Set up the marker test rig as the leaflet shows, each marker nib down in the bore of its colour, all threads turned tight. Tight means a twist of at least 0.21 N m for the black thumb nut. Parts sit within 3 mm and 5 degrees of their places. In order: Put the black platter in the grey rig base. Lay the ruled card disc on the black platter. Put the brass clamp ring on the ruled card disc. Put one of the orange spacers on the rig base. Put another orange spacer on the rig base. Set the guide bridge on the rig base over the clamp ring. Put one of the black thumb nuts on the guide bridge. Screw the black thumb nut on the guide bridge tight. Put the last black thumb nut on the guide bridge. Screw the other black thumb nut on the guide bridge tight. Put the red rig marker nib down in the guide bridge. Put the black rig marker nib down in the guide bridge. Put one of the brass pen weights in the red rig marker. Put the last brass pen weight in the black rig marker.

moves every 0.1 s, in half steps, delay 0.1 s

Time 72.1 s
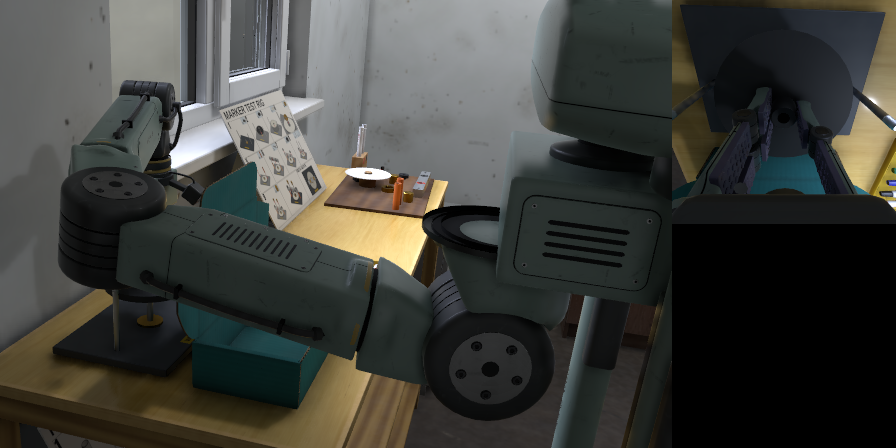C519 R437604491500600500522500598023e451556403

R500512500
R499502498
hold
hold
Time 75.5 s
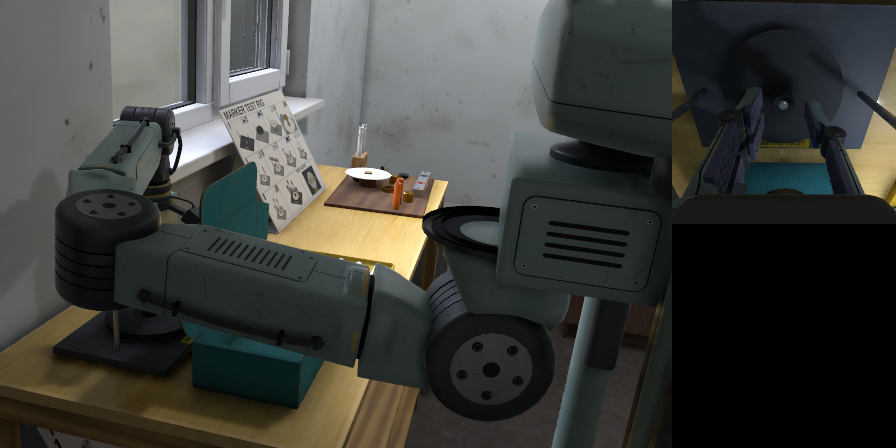C519 R437610491500600500523500597044e451561402

R524404539498498501540e520448548
R530404546498498501540e525450557
R535402550500496500540e529450558
R538408547500496500540e533452557
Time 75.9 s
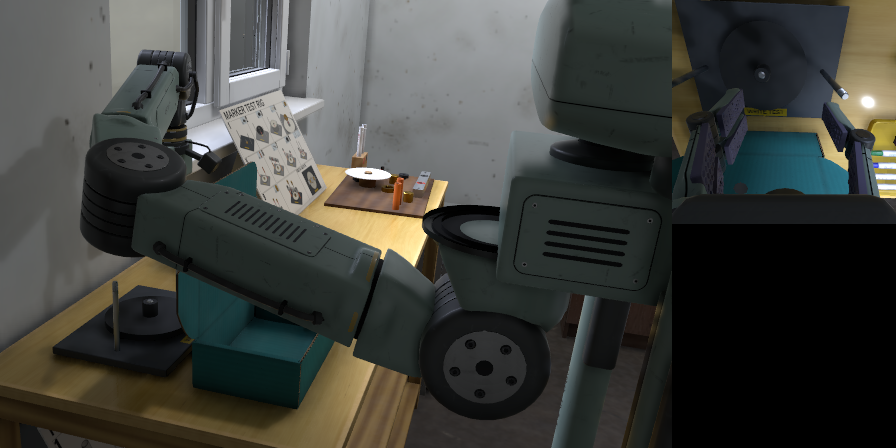C519 R441592498500600500522500598074e454550411

R541408549500496500537e538454560
R543406550e545452562
R542412546500498500500e548454559
R539420541
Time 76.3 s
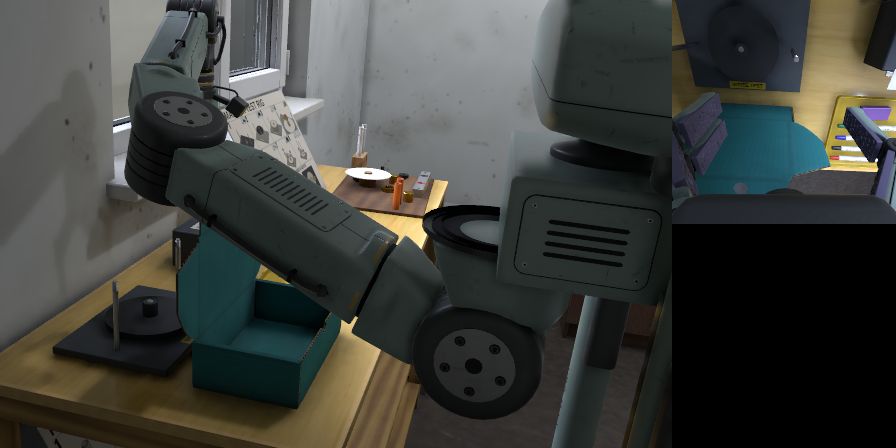C519 R450571509500600500519500598113e462540423

R533434534501498502500
R524452524
R515470516
R506488507
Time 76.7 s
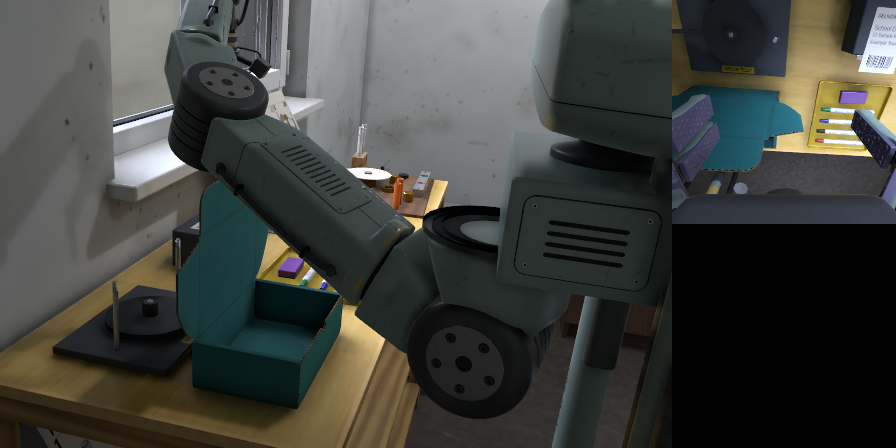C519 R456558515500600500518500598120e471533434

hold
R500500500
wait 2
B500499500
B500497500
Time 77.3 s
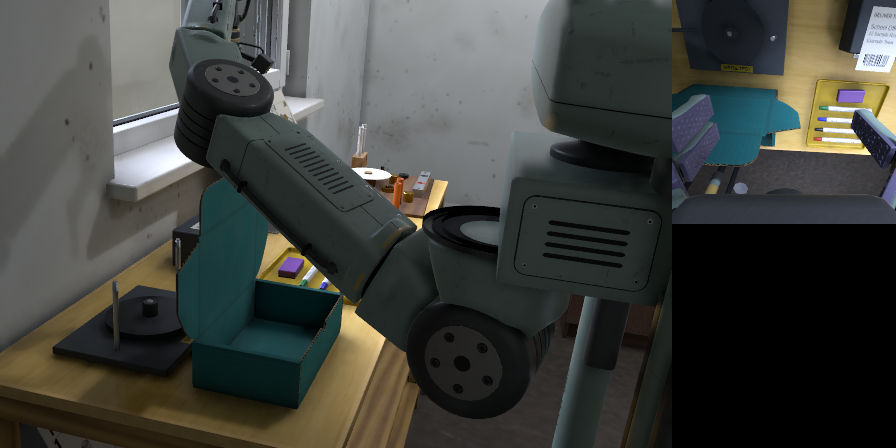C519 R457557516500600500518500598120e472533435

B500494500
B500491500
B500489500
B500486500
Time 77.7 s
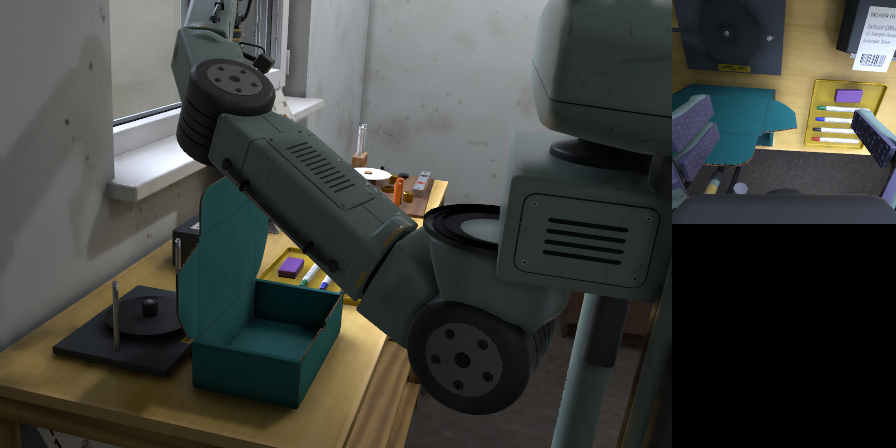C519 R457557518500600500518500598120e473533437

B500484500
B501481500
B501478500
B500476500
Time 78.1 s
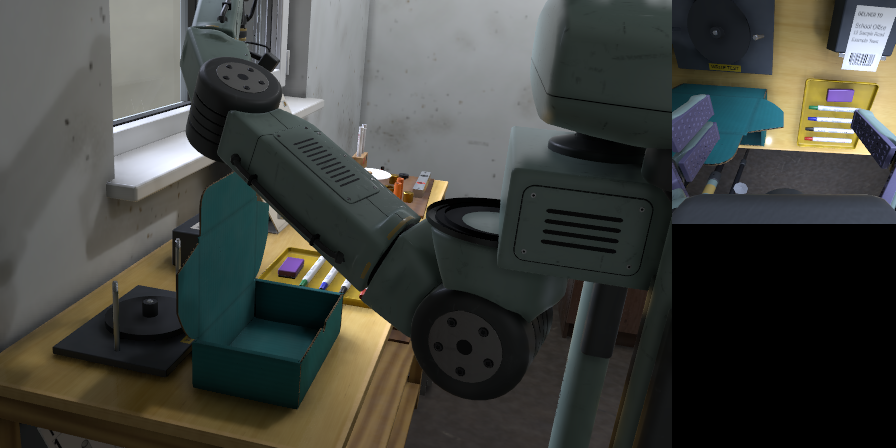C519 R459557524500600500518500598120e474533443

B500474500
B500472500
B501469500
B501468500
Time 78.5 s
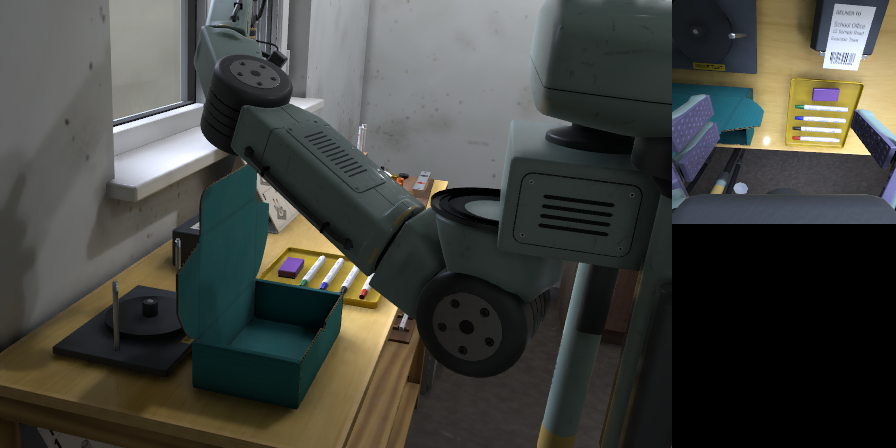C519 R461557535500600500518500598120e476533454

B501466500
B500464500
B500461500
B500461500
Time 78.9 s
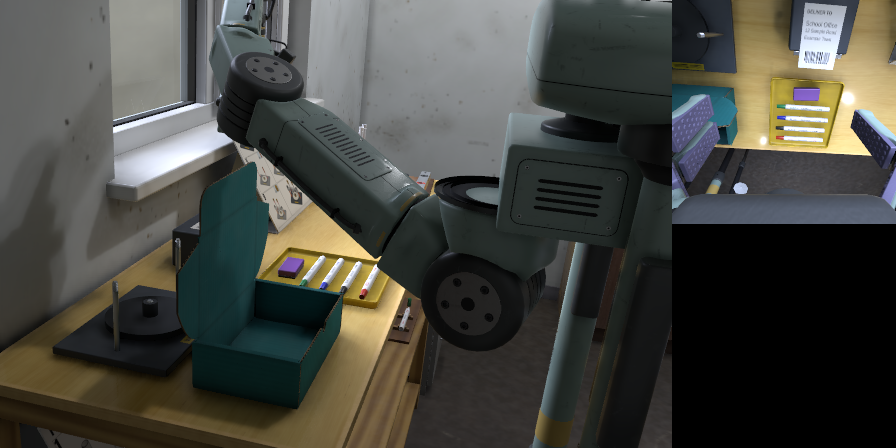C519 R464557548500600500518500598120e479533467

B501459500
B501458500
B501456500
B501455500
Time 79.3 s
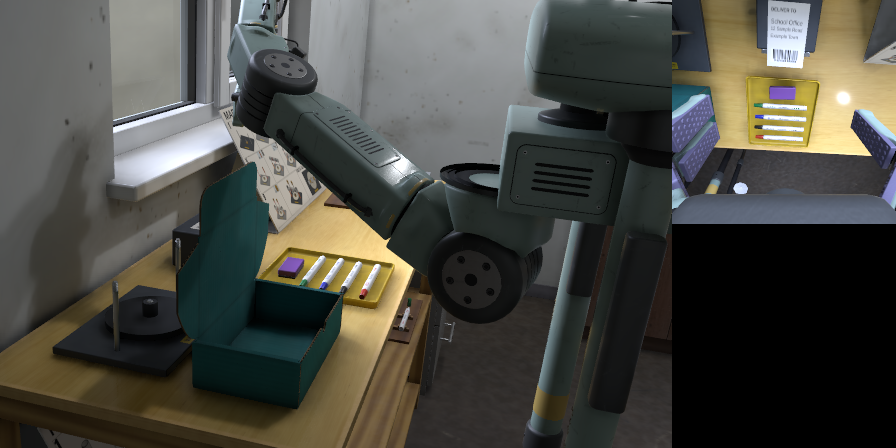C519 R468557565500600500518500598120e483533484

B501455500
B500454500
B500453500
B501452500
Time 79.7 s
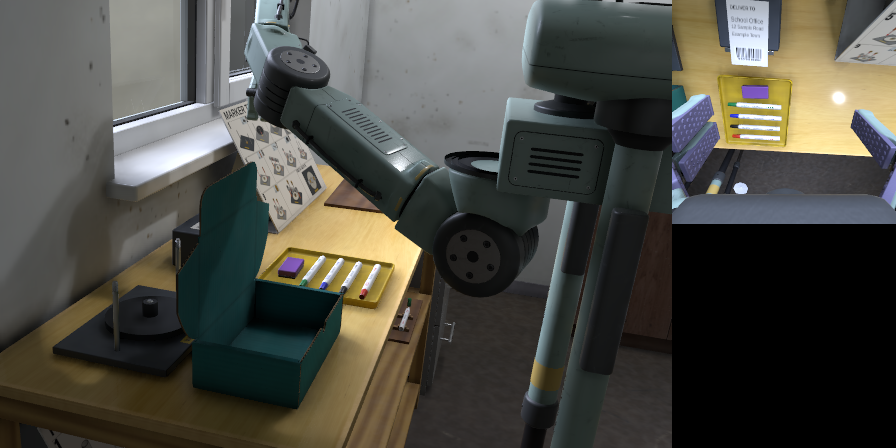C519 R472557583500600500518500598120e487533502

B501451500
B501452500
B500452500
B501451500
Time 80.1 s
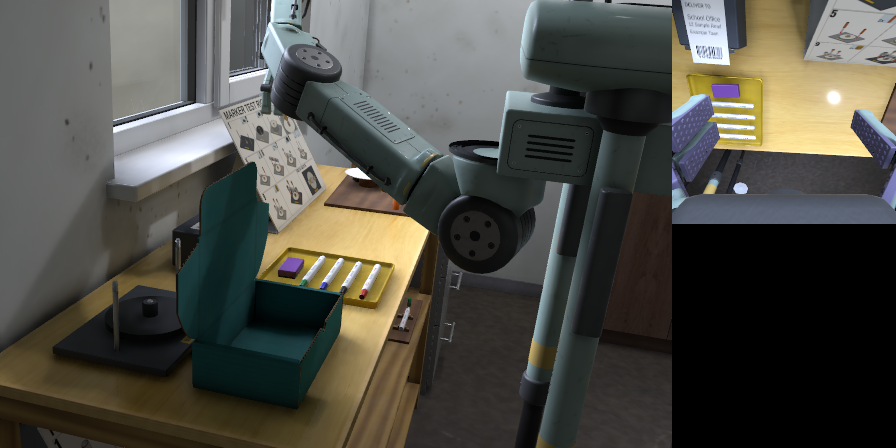C519 R476557603500600500518500598120e492533521

B501451500
B501452500
B500452500
B500452500
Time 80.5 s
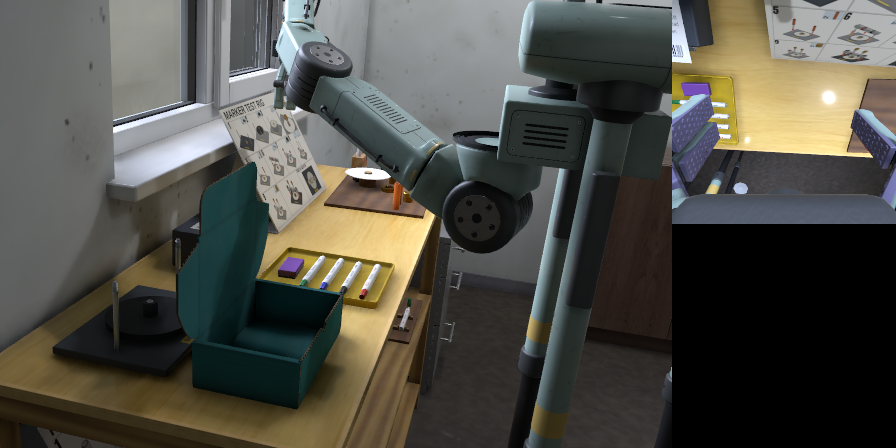C519 R481557622500600500518500598120e496533541

B501453500
B501454500
B501456500
B500456500
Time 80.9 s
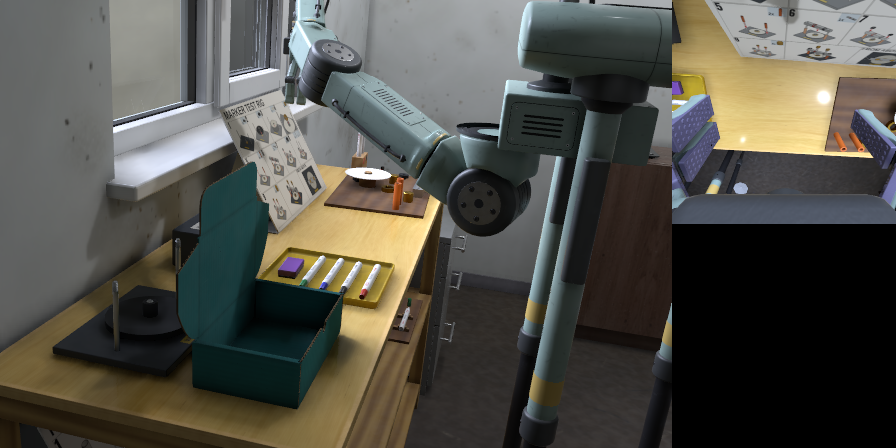C519 R485557641500600500518500598120e500533560

B501458500
B501459500
B501460500
B500462500
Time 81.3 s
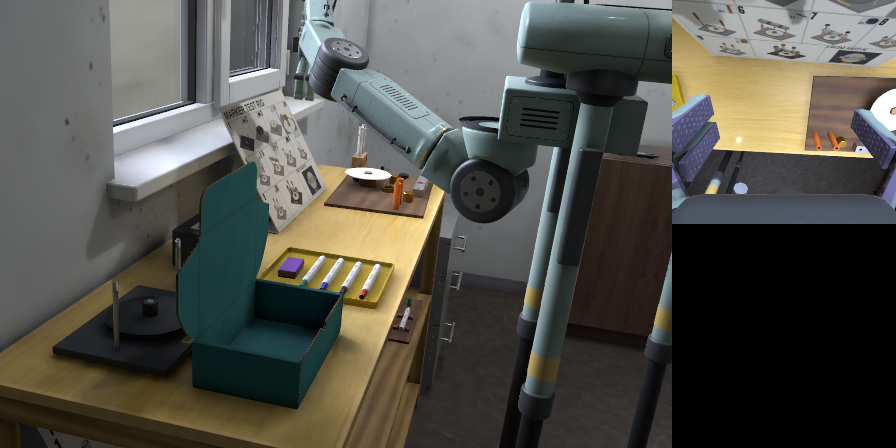C519 R489557658500600500518500598120e504533577

B500464500
B500465500
B501467500
B501470500
